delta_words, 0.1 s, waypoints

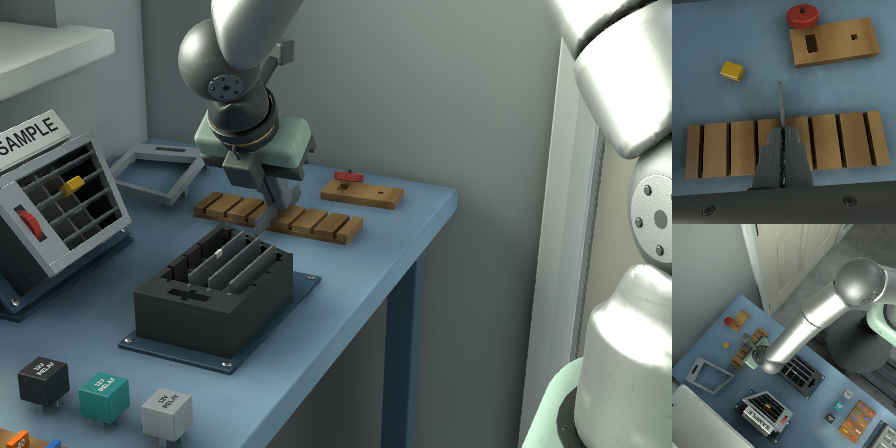R -55 454 1094, 21 82 52, 93 0 -37, 2. Base. Camera 487, 1 41 91, 100 -2 0

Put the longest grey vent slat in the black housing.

R up 1 away 1 cw 1 close 2 B500501500
